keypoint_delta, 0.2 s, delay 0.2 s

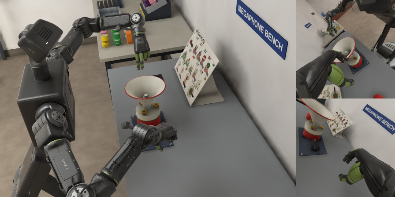R -13 960 999, 12 98 17, 56 -21 80, 44, tips 15 17 124, 24 76 125, 7 77 125, -10 40 66, -21 39 59. L -119 893 1522, -1 100 -7, -10 7 99, 67, tips 15 -6 125, 24 -88 125, 6 -88 125, -10 -40 66, -22 -39 60. Base. Camera 1163, -5 59 80, 100 8 0

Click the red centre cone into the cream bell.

R500500500498502496503500503t500500500m500500500r500500500l500500499 L483564586481496502527505523t500500500i500500500m500500500r500500500l500500500
